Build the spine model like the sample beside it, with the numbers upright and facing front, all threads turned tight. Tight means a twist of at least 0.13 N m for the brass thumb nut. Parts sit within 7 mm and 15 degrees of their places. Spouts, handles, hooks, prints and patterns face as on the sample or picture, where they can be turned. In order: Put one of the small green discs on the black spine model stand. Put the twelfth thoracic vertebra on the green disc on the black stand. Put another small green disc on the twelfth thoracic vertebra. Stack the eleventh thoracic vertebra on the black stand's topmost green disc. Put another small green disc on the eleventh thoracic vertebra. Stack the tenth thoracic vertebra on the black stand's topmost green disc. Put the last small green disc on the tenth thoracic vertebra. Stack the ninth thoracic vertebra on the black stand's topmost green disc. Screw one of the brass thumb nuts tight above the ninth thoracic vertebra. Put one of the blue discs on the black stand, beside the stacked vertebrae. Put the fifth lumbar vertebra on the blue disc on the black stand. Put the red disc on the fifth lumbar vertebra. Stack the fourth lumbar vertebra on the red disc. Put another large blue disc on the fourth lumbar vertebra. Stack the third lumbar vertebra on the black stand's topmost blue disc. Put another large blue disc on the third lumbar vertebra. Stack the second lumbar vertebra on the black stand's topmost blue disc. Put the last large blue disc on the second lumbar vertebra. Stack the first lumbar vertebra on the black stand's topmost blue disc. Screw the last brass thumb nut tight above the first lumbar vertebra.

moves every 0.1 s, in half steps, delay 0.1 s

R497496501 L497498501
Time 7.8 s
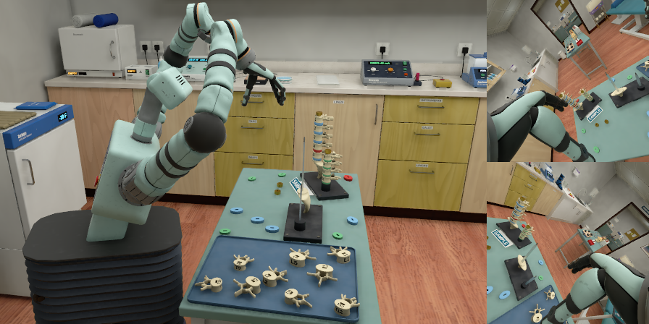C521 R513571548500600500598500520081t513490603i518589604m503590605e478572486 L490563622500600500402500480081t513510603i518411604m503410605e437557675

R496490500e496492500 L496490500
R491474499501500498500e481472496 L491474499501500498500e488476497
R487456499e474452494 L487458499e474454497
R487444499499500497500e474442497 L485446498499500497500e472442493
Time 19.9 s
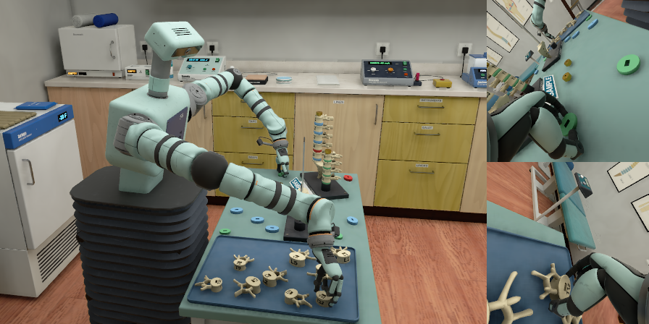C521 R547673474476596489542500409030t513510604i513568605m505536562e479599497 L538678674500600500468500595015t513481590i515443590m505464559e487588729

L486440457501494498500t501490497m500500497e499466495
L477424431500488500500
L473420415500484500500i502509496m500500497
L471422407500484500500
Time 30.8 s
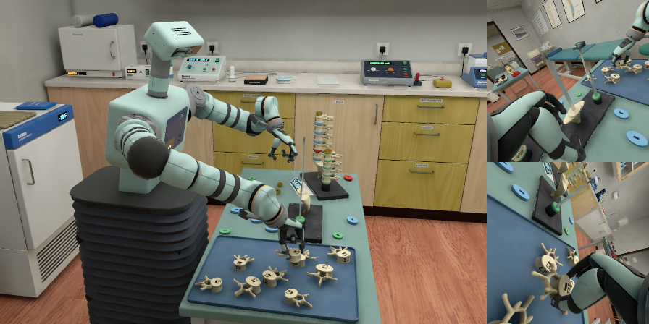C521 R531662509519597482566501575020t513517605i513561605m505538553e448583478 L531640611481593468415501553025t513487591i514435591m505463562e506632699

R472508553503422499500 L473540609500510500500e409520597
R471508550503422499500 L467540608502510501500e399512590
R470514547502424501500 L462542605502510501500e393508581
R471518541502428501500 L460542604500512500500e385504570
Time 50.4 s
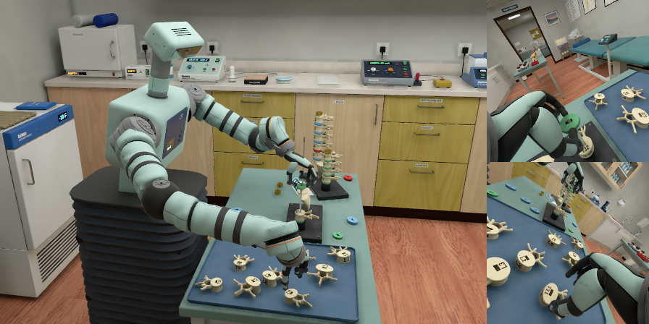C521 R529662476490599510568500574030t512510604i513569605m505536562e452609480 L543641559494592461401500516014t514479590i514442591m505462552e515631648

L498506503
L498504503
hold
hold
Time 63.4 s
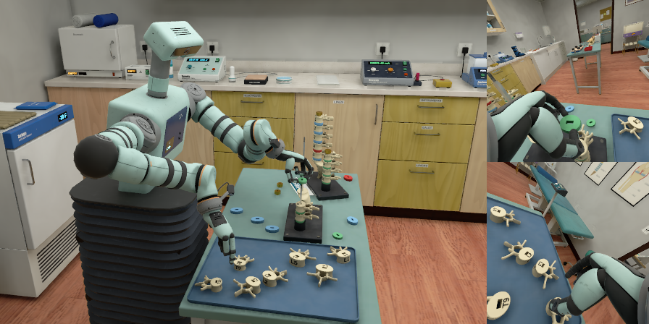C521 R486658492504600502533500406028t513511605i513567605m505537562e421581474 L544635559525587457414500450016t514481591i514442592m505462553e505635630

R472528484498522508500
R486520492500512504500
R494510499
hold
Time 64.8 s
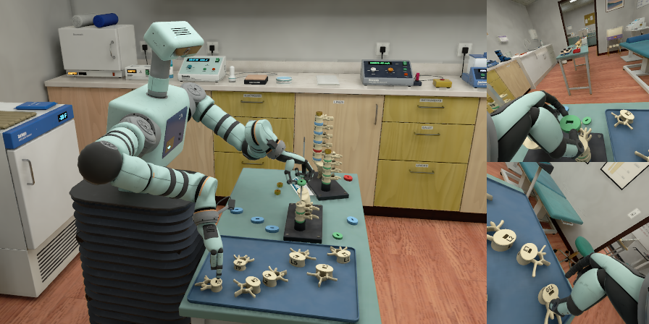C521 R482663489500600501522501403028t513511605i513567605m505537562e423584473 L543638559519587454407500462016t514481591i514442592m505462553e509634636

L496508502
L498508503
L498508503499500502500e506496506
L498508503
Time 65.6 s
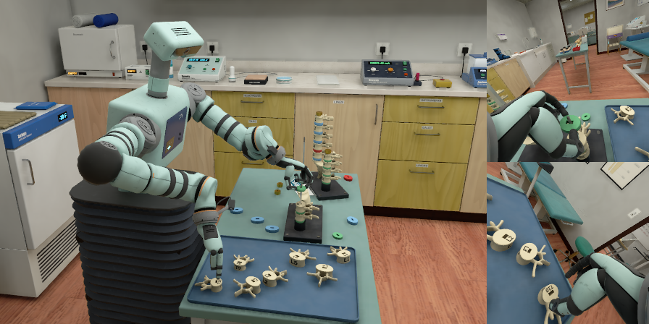C521 R482663489500600501522501403028t513511605i513567605m505537562e423584473 L543642559518587454407499462016t514481591i514442592m505462553e509635638

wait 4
L497496505
hold
hold
hold
R498508503 L497512501
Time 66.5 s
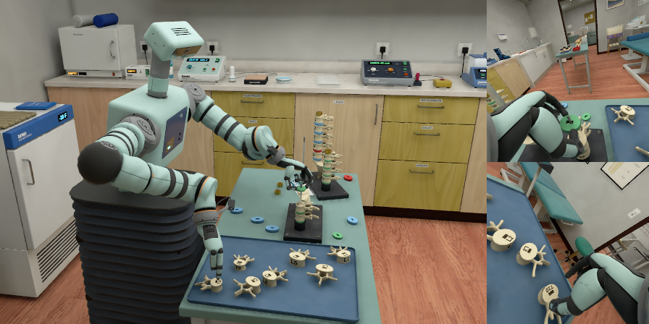C521 R482663489500600501522501403028t513511605i513567605m505537562e423584473 L543642559518587454407499462016t514481591i514442592m505462553e509635639

R498520503497500501500 L497528501
R499530502 L498538503
R498536503 L498542503t499495498i502509496
R498528503 L498532503t499497499i502507497
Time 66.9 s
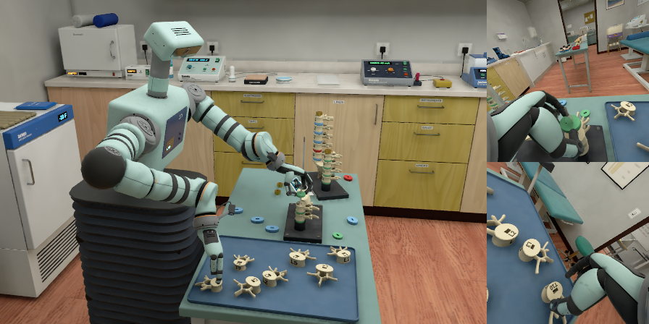C521 R482669489500600500522500403028t513511605i513567605m505537562e425589473 L543649559518587454407499462016t514480591i514442592m505462553e508638641

R499514502 L498518503e503498506
R498506503 L498506503
L496500502500500500500
hold
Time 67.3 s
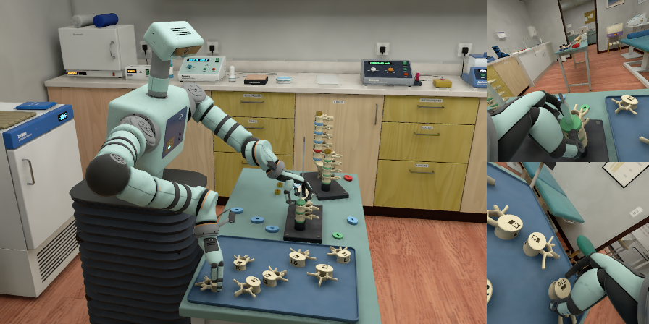C521 R481673490500600500522500403028t513511605i513567605m505537562e426591473 L543654559518587454407500462016t514481591i515442592m505462553e508638642

Lt499495498i500508497
Rt500503500i500497500 Lt499496499i500506498
R499496502501500498500t500505500i500495500 L497496501498500499500t500499499i500502499
Lt500501500i501500500
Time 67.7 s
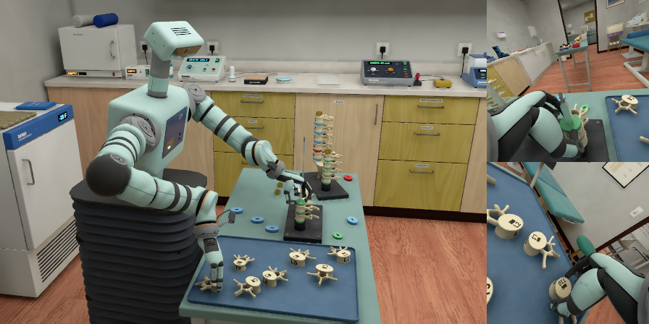C521 R481673490500600500522500403027t513512605i513566605m505537562e426591473 L543654559518587454407500462016t514481591i514442592m505462553e508638642

R497496501t500505500i500495500 L498496503498500499500t500502500i501499500
Rt500504500i500495500 Lt499503500i500498500
Rt500504500i500495500 Lt499503500i500497500
Rt500503499i500496499 L496494502t499505500i499494500m500500501
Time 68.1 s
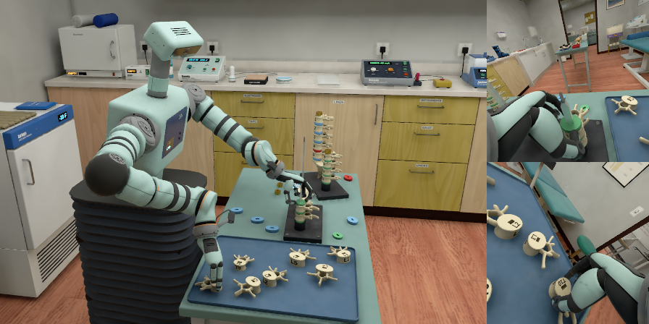C521 R481673490501600500522500403020t513516605i513561606m505537562e426590473 L543654559519586453407500462019t514483591i515440592m505462553e508638642

Rt500510498i501490498m500500498 L494480506502502501500m500501505
R501494503t501516496i502484496m500500497 L486468515503504502500i499496500m500500505
R505480507500496500500t501518495i502483495 L467472541504512500500i499498500m500500505
R513464514499490502500t501519495i502482495m500500497 L451482569504520500500m500500505e496530558
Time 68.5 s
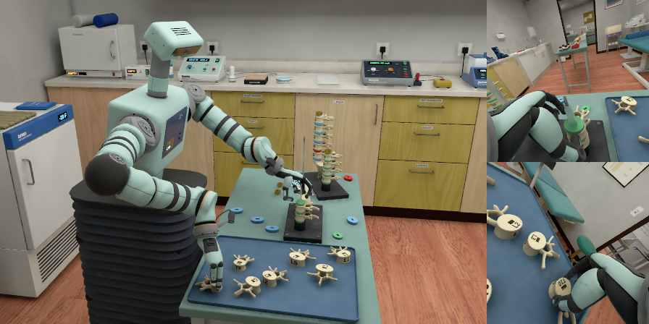C521 R482672490501600500523500403018t513518604i513560605m505537560e426590473 L541649561517587454406500465026t513487591i514435592m505463557e507640645

R530448529499476502500m500500497 L453496597506526501500e500528592
R548438544500460500500t501518496 L466508614508530502500m500501503e501518621
R561436554500452500500m500500497 L489510623510532503500m500500502e503498638
R566440557500446500500 L511508624512532503500e501478646
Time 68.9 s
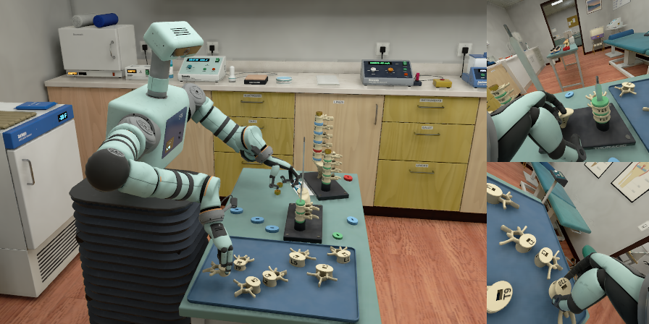C521 R490661497500600500544500410018t513518604i512560605m505537557e428587473 L532650583507589455401500485026t513487591i514434592m505464562e507644670

R566444557500444500500 L525502621518534501500
R565446556500442500500m500500498 L530496615519534499500
R564450558501440498500 L528492599517532498500
R563452559501438498500e534498506 L521490579517528498500
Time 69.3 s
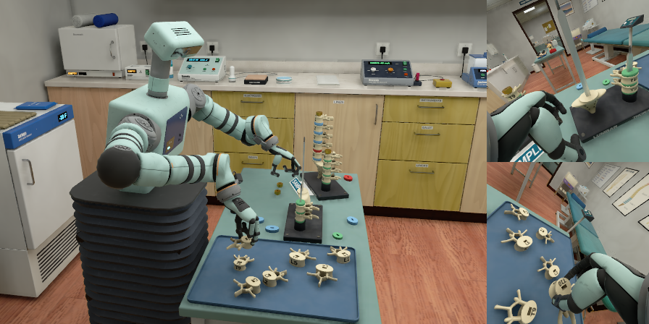C521 R505649509499600500578500438018t513518604i512560605m505537555e435587474 L537650609497594466401501510026t513487591i514434592m505463562e504635698

R561452558501436498500m500501498e534498506 L513496554513518498500
R557454556501436498500e534502508 L507502532507510500500
R554458554501432498500 L504500514
R547460555501430498500
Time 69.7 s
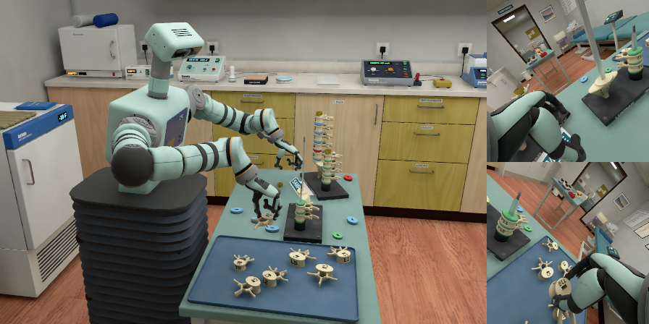C521 R520638524500600499599500489018t513518604i512560605m505538553e442586476 L540650620494596474403500523026t513487591i514434592m505463562e501630706

R539470553502428501500
R536470549502424501500
R534474550503424499500
R529476549501424498500
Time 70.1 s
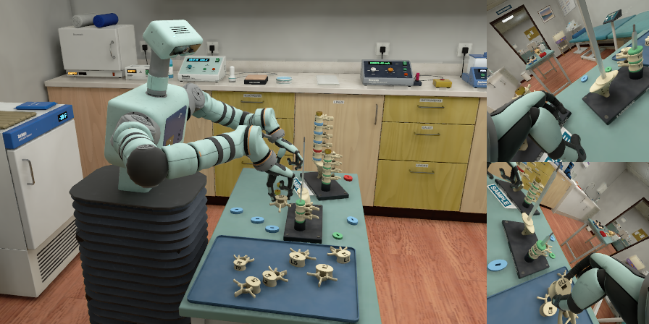C521 R528632534499600499592501538018t513518604i512560605m505538553e451589478 L540650620494596474403500523026t513487591i514434592m505463562e501631705

R526478550501422498500
R526480550500422500500
R526482550500422500500
R527484548501422498500
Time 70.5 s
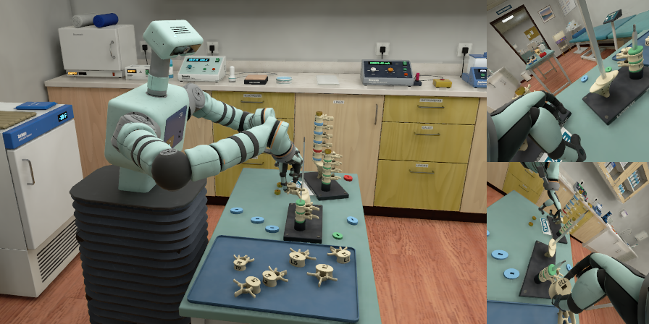C521 R534628545499600500555501584018t513518604i512560605m505538553e465594486 L540650620494597475403500523026t513487591i514434592m505463562e501631705

R529488549501424498500
R527492548498430499500
R522496543498440499500
R516504532501452498500
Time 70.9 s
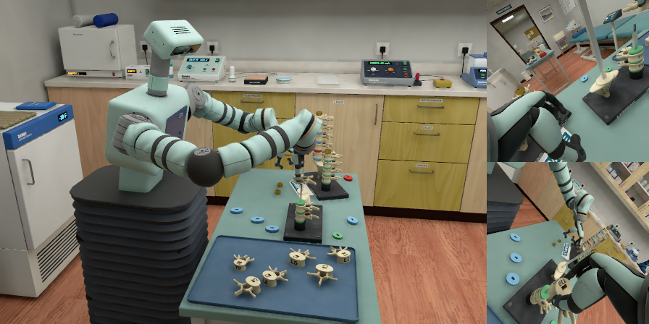C521 R541627555500600500502500600018t513518604i512560605m505538553e482596501 L540650620494596475403500523026t513487591i514434592m505463562e501631705

R510510519501470498500
R502512508498484499500
R499506502
hold
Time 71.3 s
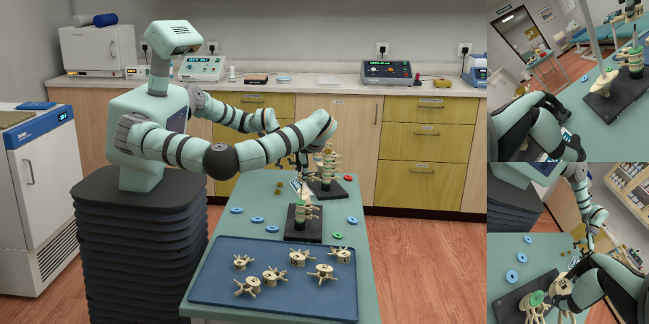C521 R543629559500600500481500598018t513518604i512560605m505538553e486597507 L540650620494596474403500523026t513487591i514434592m505463562e501631706

hold
L497498501
hold
hold
R497498498
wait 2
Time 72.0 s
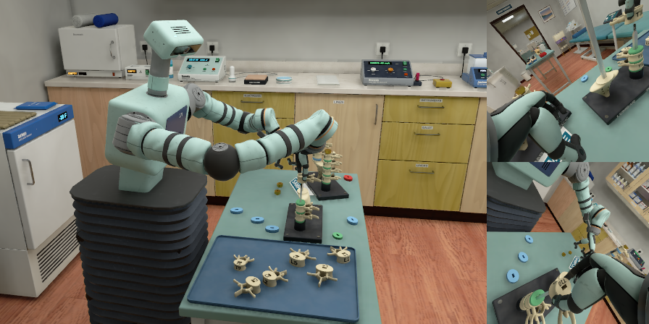C521 R543629559500600500481500598018t513518604i512560605m505538553e486597506 L540651620494596474403500523026t513487591i514434592m505463562e501631706

hold
R497498501500498500500
R496502500499494502500
R496506500499494502500
R497506501
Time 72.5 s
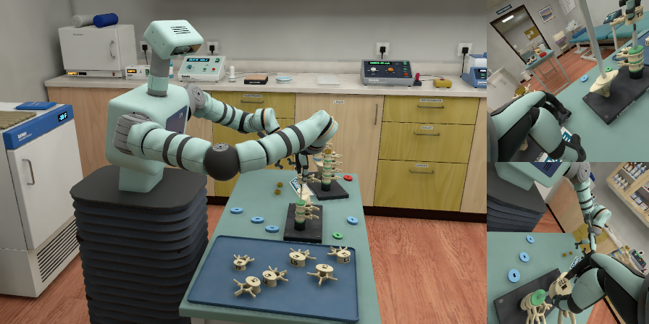C521 R543631559499600499478501598018t513518604i512560605m505538553e486598507 L540651620494596474403500523026t513487591i514434592m505463562e501631706

R497508501
R497508501
R497508501
R498508499
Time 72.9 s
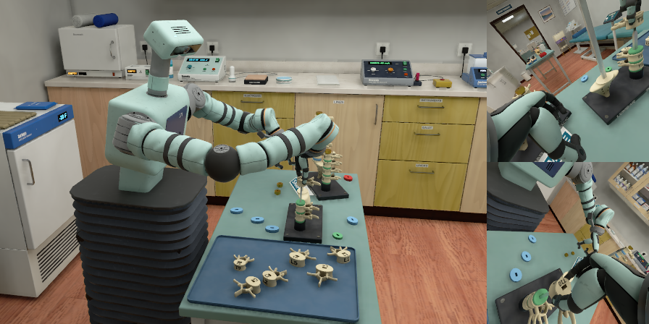C521 R543633559499600499478501598018t513518604i512560605m505538553e486599507 L540651620494596474403500523026t513487591i514434592m505463562e501631706

R498508499
R497508501
R497508501
R498508499
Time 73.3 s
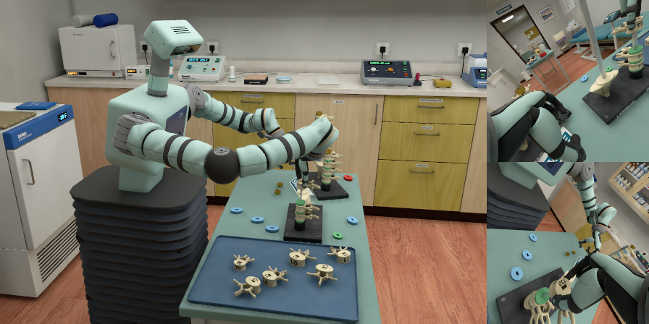C521 R543635559499600499478501598018t513518604i512560605m505538553e486601507 L540651620494596474403500523026t513487591i514434592m505463562e501631706

R498504499
hold
hold
R496508500
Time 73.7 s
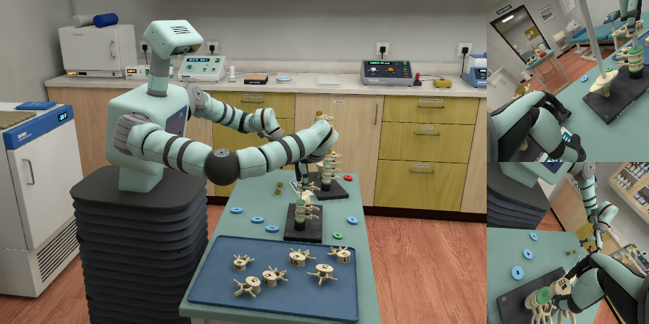C521 R543636559499600499478501598018t513518604i512560605m505538553e486601507 L540651620494596474403500523026t513487591i514434592m505463562e501631706

R496518500
R498516499499498506500
R500506500497500512500
R501502503497500517500
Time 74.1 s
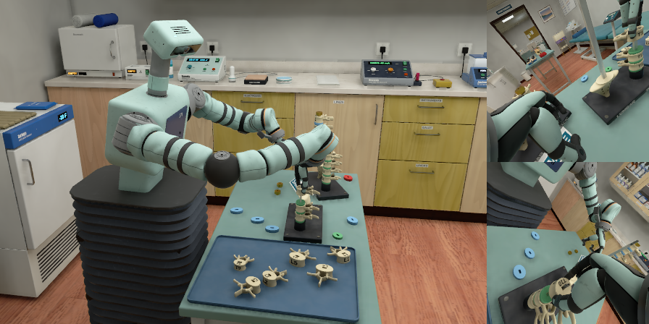C521 R543640559496600499477500597018t513518604i512560605m505538553e487602509 L540651620494596474403500523026t513487591i514434592m505463562e501631706

R500504500497500517500
R499514502
R497526501499500502500
R498524499
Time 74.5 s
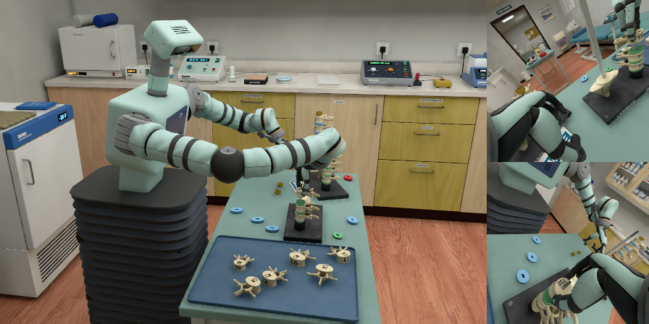C521 R543644559486599497477500597018t513518604i512559605m505538553e489603513 L540651620494596474403500523026t513487591i514434592m505463562e501631706

R498514499
R497504501
R497500501
hold
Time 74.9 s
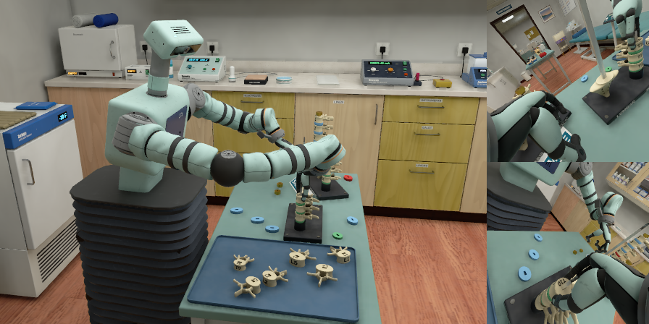C521 R543646559487599497478500597018t513518604i512559605m505538553e489605513 L540650620494596474403500523026t513487591i514434592m505463562e501631706

hold
R498498499499500502500t500514497i502487497
Rt500505499i501495499
R497496501499500502500t500499500i500501500
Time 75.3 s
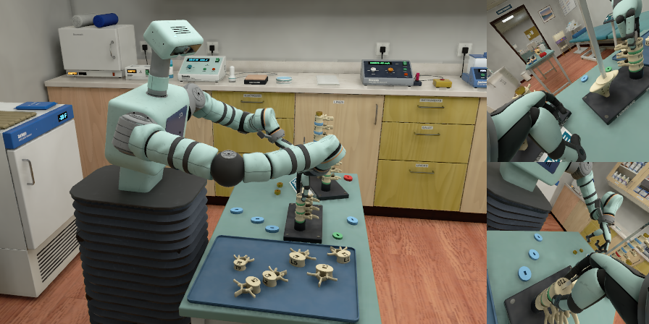C521 R543646559486599497477500597019t513518604i513560605m505538553e489604514 L540651620494596474403500523026t513487591i514434592m505463562e501631706

Rt500498500i500501500
Rt500498500i500502500
R498494499t500498500i500502500
R501478498501502498500t500496500i500505500m500500501
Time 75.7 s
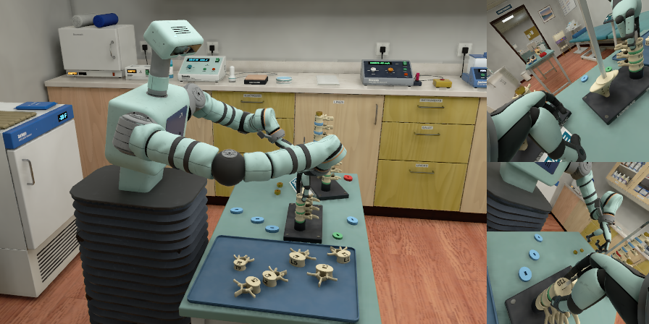C521 R543646559485599496477500597022t513515605i513562605m505538553e490604514 L540651620494596474403500523026t513487591i514434592m505463562e501631706

R510464499502508497500i500504500m500499505
R534466494501524494500t500498500
R558478488500540493500m500500505
R569508480499554490500m500500505
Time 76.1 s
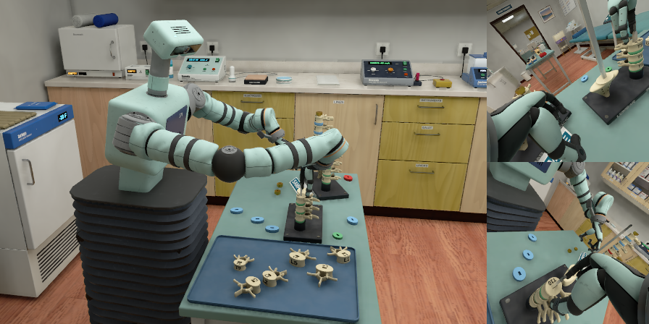C521 R549640558488599499490500600027t513512605i513566605m505537557e491601516 L540650620494596474403500523026t513487591i514434592m505463562e501631706

R569542473499566486500e496520486
R563568474497568485500m500499504
R556580479495562488500
R542578487496548491500
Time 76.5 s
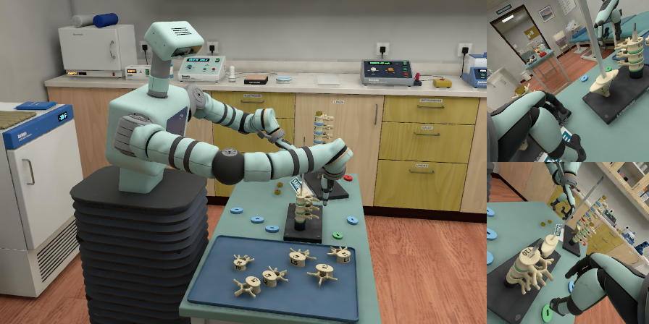C521 R565651554496600501537501593027t513512605i513566605m505537562e489607514 L540651620494596474403500523026t513487591i514434592m505463562e502631706

R530572496498534492500
R517554498499518495500
R505534499499508497500
R500514500
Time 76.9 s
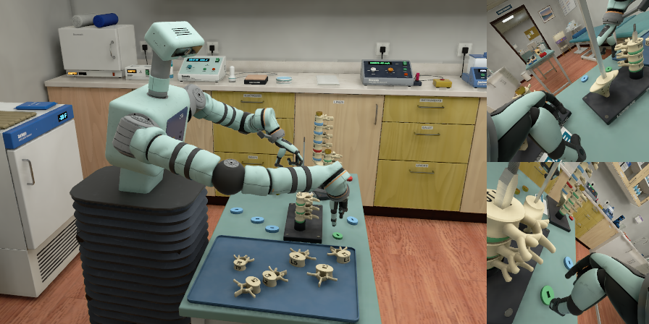C521 R571665552500600500556500583027t513512605i513566605m505536562e489613517 L540650620494596474403500523026t513487591i514434592m505463562e501631706

hold
R496498500
hold
hold
hold
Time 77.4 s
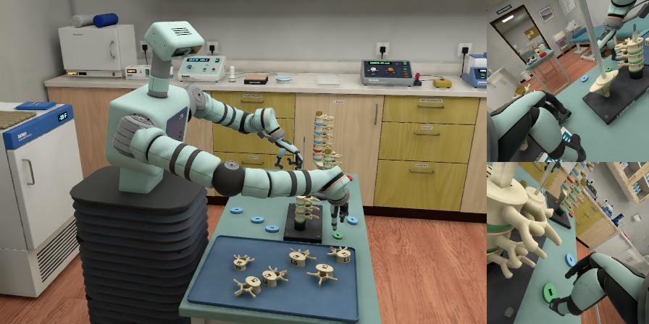C521 R571667552500600500557500582027t513512605i513566605m505536562e489613517 L540651620494596474403500523026t513487591i514434592m505463562e501631706

Rt500499500i500501500
Rt500495501i500507501
Rt500487501i500515501
Rt500481499i500519499
Rt500482498i500516497
hold
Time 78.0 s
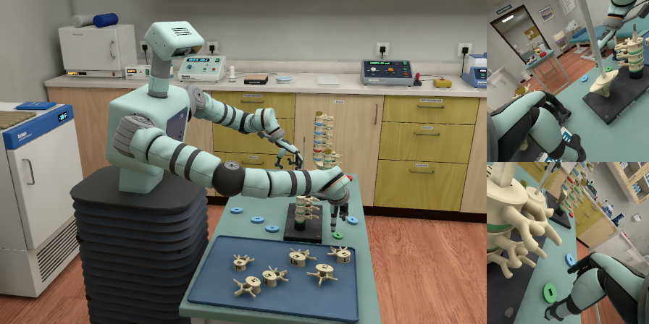C521 R571667552500600500557500582053t513496605i512585605m505536562e489613517 L540651620494596474403500523026t513487591i514434592m505463562e501631706

hold
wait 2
Ri500499500
R497496501498500499500t500506501i500494500
Rt500509500i500488493
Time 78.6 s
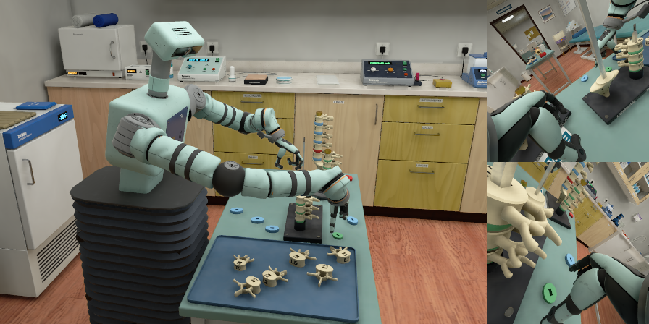C521 R572667552500600500557500582057t513491604i512584605m505536562e489613517 L540651620494596474403500523026t513487591i514434592m505463562e501631706

Rt500512495i500489491
Rt500513488i501490486
Rt500511487i501492491
R496498500t500510491i500497495
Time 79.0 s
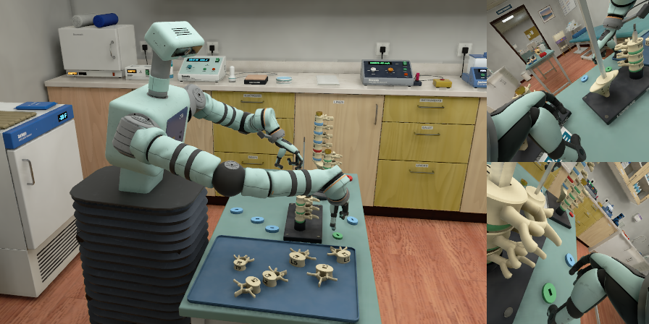C521 R572667552500600499557500582033t513507595i513569593m505536562e489613517 L540651620494596474403500523026t513487591i514434592m505463562e501631706

R496506500t500504496i500497499
R496516500502500501500t500504498
R497528501i501496499
R497538501i500499500
